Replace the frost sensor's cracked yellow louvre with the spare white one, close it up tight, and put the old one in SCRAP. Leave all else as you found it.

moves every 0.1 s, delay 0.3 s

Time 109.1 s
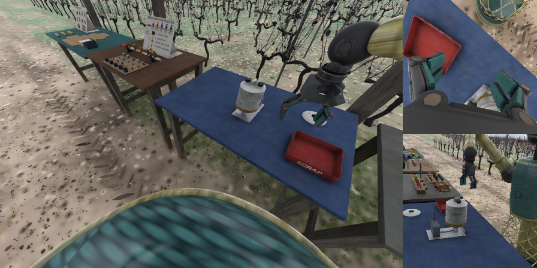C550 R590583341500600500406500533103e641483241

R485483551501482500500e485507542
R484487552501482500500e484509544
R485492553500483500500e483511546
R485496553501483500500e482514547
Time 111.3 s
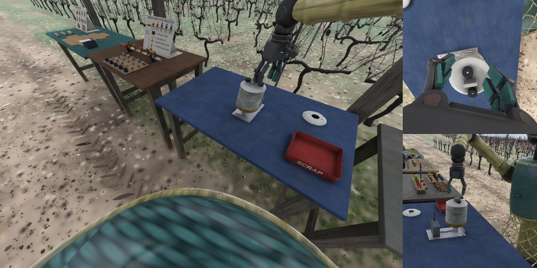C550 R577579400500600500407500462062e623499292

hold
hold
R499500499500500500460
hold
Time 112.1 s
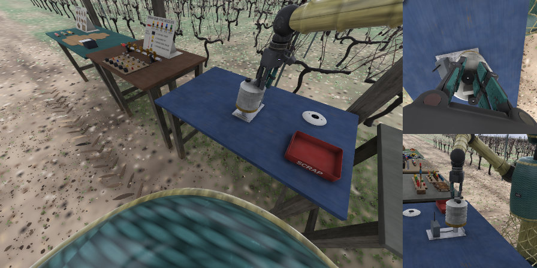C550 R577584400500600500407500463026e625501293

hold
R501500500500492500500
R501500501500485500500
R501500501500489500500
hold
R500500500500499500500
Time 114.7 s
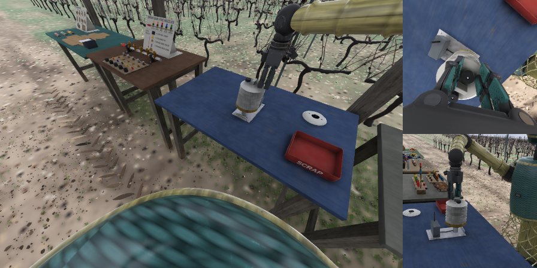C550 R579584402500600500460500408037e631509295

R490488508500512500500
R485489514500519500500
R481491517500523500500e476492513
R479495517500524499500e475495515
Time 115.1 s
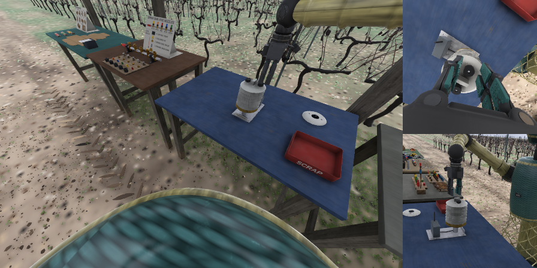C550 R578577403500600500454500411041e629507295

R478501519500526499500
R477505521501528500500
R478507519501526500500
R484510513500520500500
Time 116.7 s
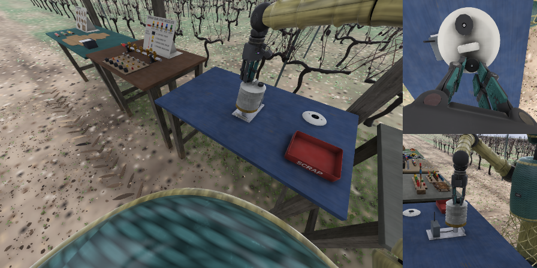C550 R561584417500600500407500462026e608506309

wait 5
R499499499
hold
hold
R497499498500486500500
R496499497500472500500
R495499497499466500500e510512502
R496499496499465500500e511514503
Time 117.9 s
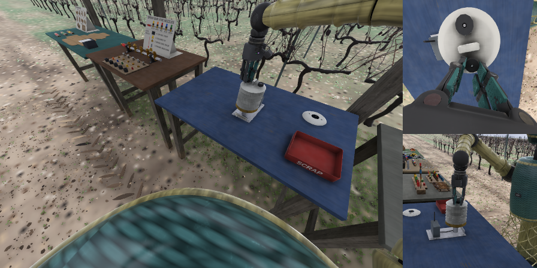C550 R561584417500600500407500462026e608506309

R496499496500465500500e510511502
R497499496500467501500e509509501
R498499497500479501500e505505501
hold
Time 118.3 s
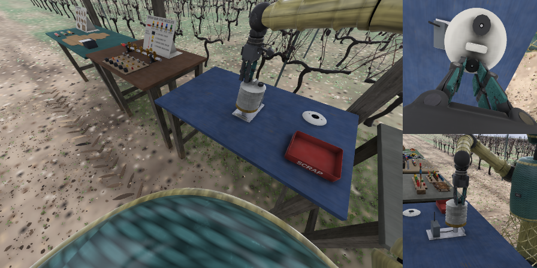C550 R560584416501600500433501425025e611509310

hold
R499499500499500500511
hold
hold
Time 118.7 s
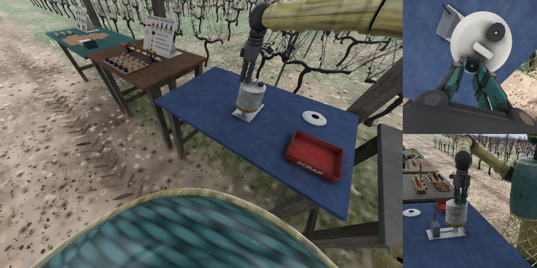C550 R559584415500600500460501408025e614511310

hold
R500499499
R500490500
R499482500500501500540
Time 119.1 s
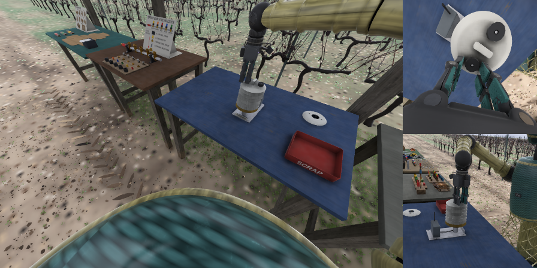C550 R559584416501600500460500408037e613511310

R499484498501504500540
R501492497500509500540e502496496
R503498495500518500540e502495495
R503500493500527500529e500490492
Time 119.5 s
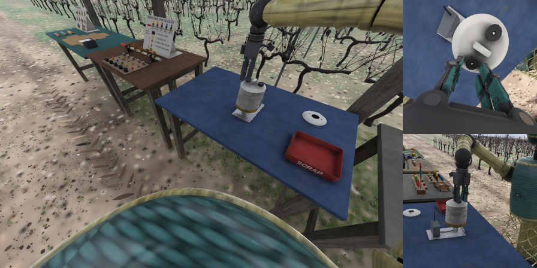C550 R559580415500600500459500409037e613510309

R503499491500532500500e499486490
R503498490500534500500e498485490
R504500490500534500500
R504500491500534501500
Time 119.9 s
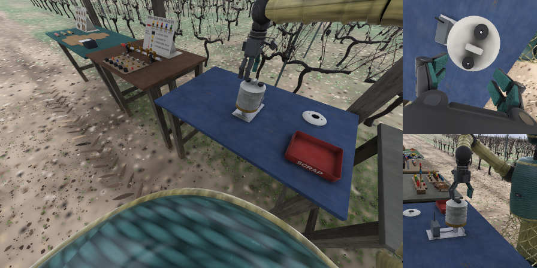C550 R560578413500600500437500422101e613506307

R503499491500534500500e496485490
R503500490500533500500
R504500491500533500500
R504499491500533500500
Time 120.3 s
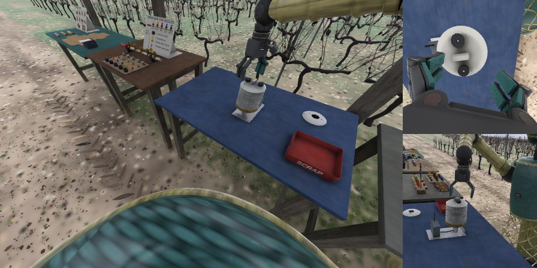C550 R561578409500600500407500463104e612500302

R502499492500530500500e493487491
R502500493500527500500e494490493
R503502495500523500500e494492495
R501502497500520500500
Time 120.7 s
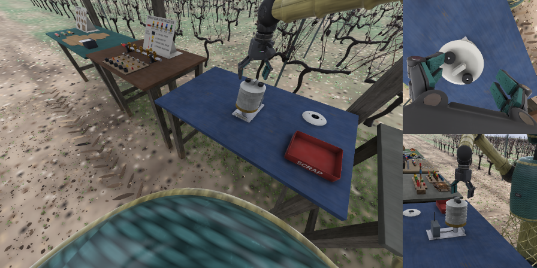C550 R563578405500600500401500512104e609493298

R500504498500520500500
R500507499500520500500
R500514499500514500500
R500518500500507500500
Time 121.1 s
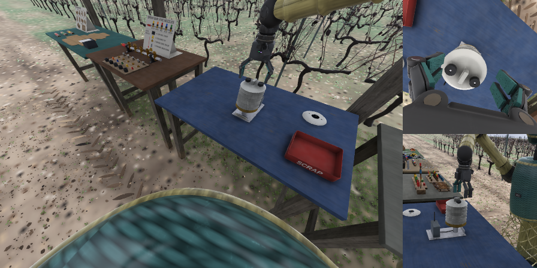C550 R564578403500600500411500546104e606488295

R500516500
R500510500500501500500e503505504
hold
R500501500
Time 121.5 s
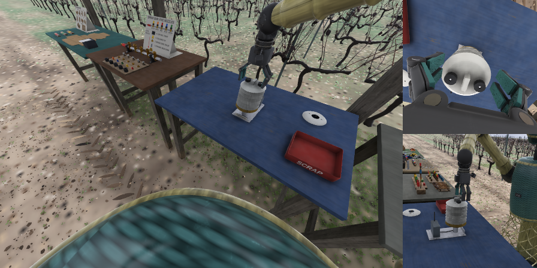C550 R564584403500600500423500564104e602487296

hold
hold
R495500503
R494500508
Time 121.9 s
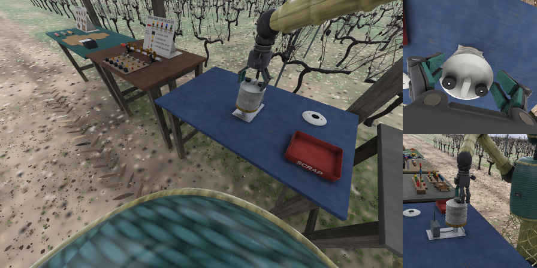C550 R564587403500600500424500565104e603488297

R504500518
R516499527
R522499534
R521500531e505520516
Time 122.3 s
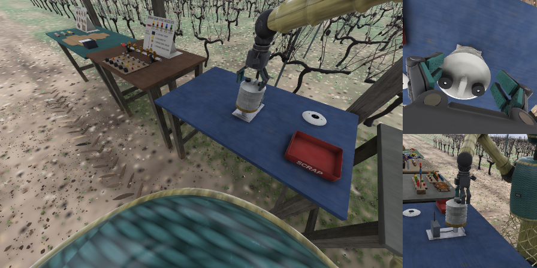C550 R563587405500600499424501566106e602489299

R517499513501498500500
R511499494
R499500477
R485498470
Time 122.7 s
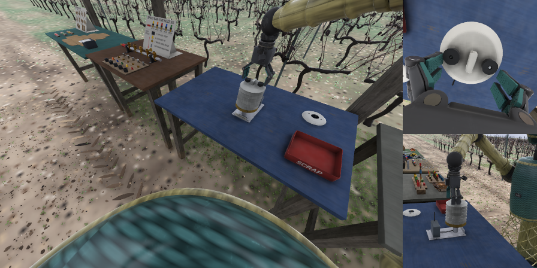C550 R573587415500600499424501565105e603496304

R478498467
R479498470e500485484
R483497487e497495496
R488498508e493505510
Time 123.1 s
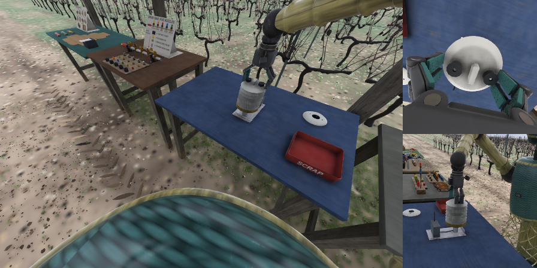C550 R570587406500600500424500565104e605492299

R500500524
R513502530
R521500533
R520501531
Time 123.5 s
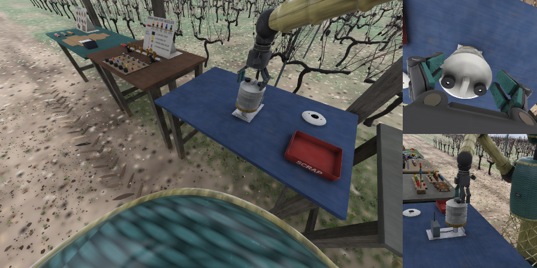C550 R563587405500600500424500565105e602489298

R517500513e509509503
R511501492e515498490
R499500476e511488483
R486498471e503482481
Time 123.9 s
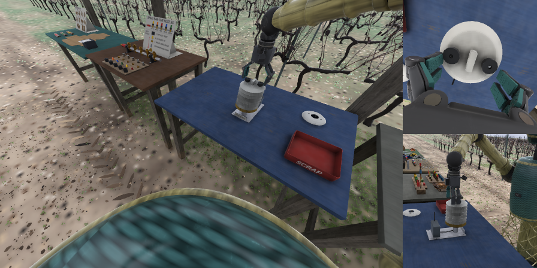C550 R572587416500600499424501565105e602496304

R478497468e500481481
R479497470
R482497487
R488497507
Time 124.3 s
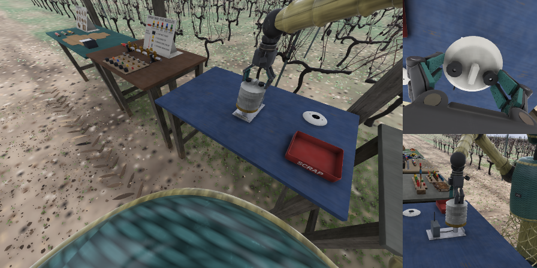C550 R570587406500600500424500565104e606492299

R500500523
R514502530e501519518
R521500533e504521518
R520501531e503520516
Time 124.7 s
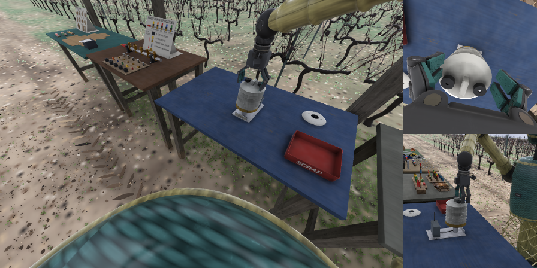C550 R563587405500600500424500565105e602489298

R516501513e507508503
R511501492
R500499476
R486498470
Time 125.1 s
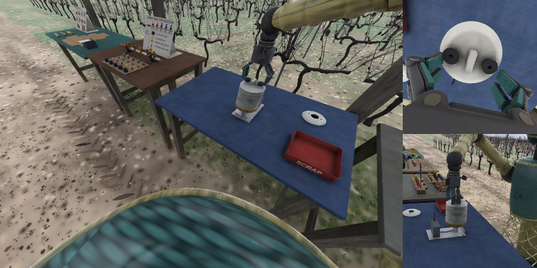C550 R572587415500600499424501565105e603496304

R478497467e501482481
R479497469e501485484
R483497487e496494496
R488497508
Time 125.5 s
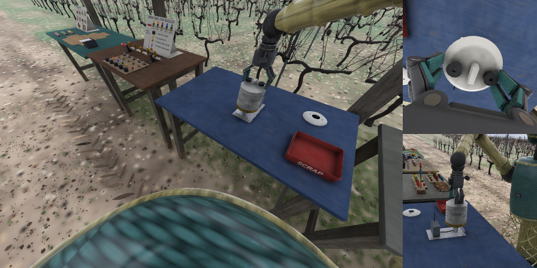C550 R570587406500600500424500565104e605492299

R500500524
R513502530
R521500533e503520518
R520501531e505520516
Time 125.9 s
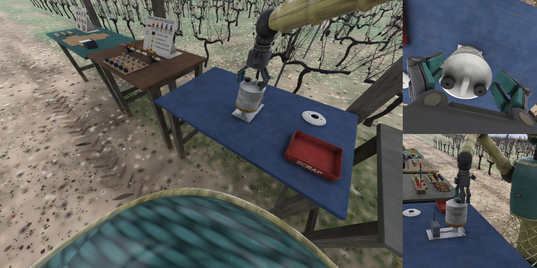C550 R563586405500600500424500565105e602489298

R517501513
R511501493
R499499476
R486497470
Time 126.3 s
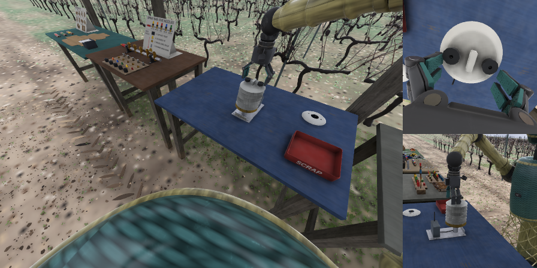C550 R572587415500600499424501565105e603496305

R478497467e502482481
R478497470e501486484
R483497487e496494496
R488498508e492504509
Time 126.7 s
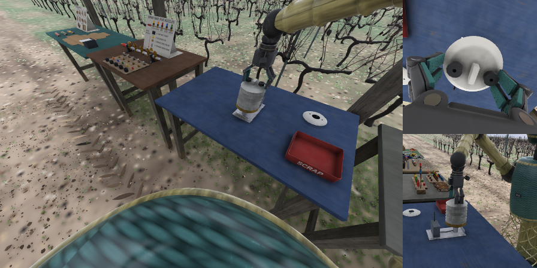C550 R570587406500600500424500565105e605492299

R500500524e494513516
R513502530e499518518
R521501532e502520518
R520501531e503519516
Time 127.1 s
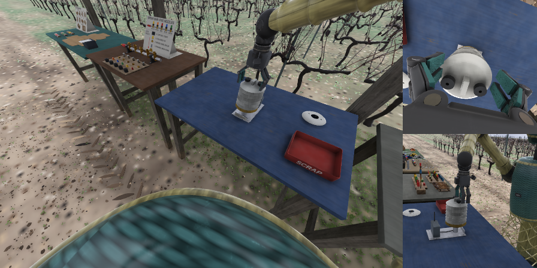C550 R563587405500600500424500565106e603489298

R516500513
R511500492
R499499476
R486498470
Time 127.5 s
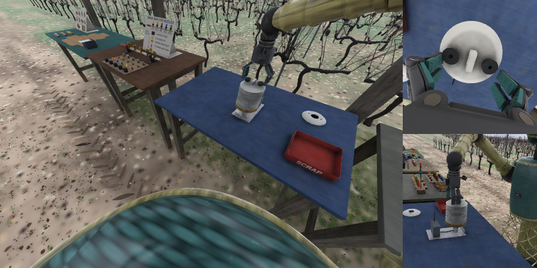C550 R572587416500600499424501565105e603496305

R478497467e502482481
R479497470
R483497488
R488498508
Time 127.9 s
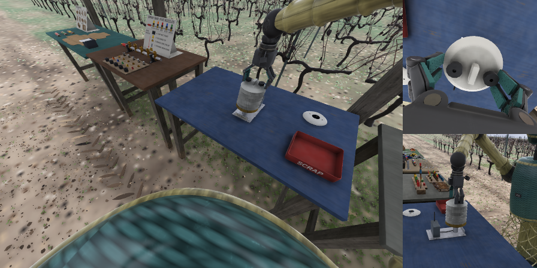C550 R570587406500600500424500565105e605492299

R500501524
R514502530e501518518
R521500532e504521518
R520501531e503520516
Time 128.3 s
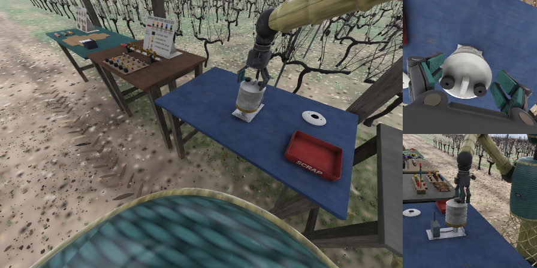C550 R563586405500600500424500565105e602489298

R516501512e507509503
R511501492
R499499476
R486498470
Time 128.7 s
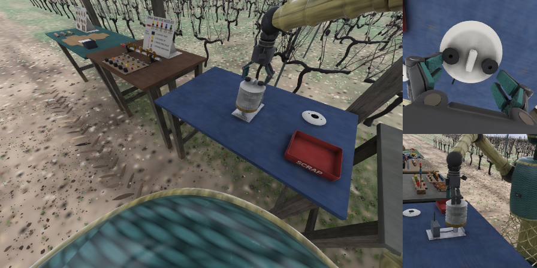C550 R573587416500600499424501565105e603496304

R478498467e501481482
R479497469e501484485
R483497488
R488498508
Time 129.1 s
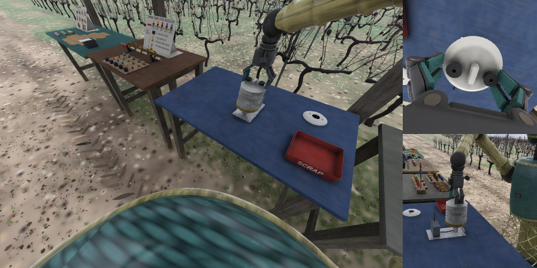C550 R570587406500600500424500565105e605492299

R500501524
R514502530
R521500532e503521517
R520501529e504521516
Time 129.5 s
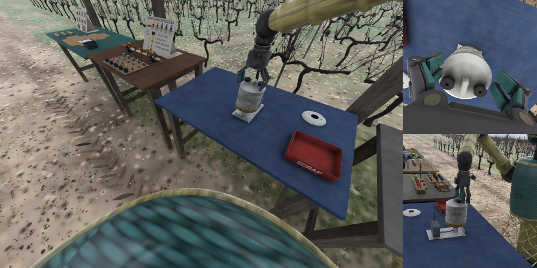C550 R563587405500600500424500565105e602489298

R516500512e508509503
R512500494
R509498488
R506498494
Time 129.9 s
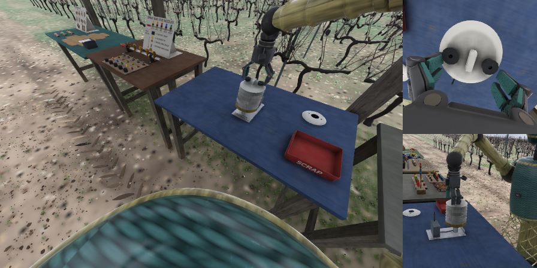C550 R572587416500600499424501565104e603496304

hold
R503499497
R502499495
R493499485
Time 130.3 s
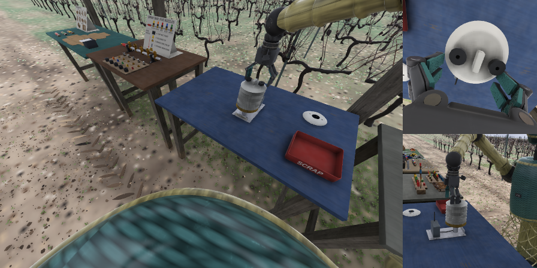C550 R575587413500600500424500565105e606495302

R483499473
R478498466e501483483
R478498469e500485485
R482498487e495494497
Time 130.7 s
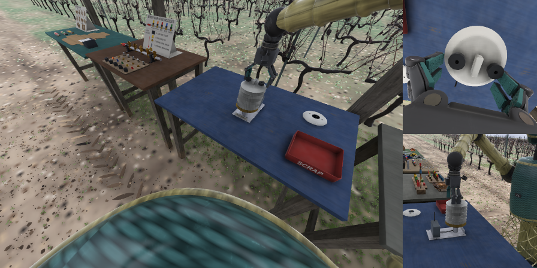C550 R572587409500600500425500566106e605494300

R487498507
R500500524
R515502530
R521500533e503520518
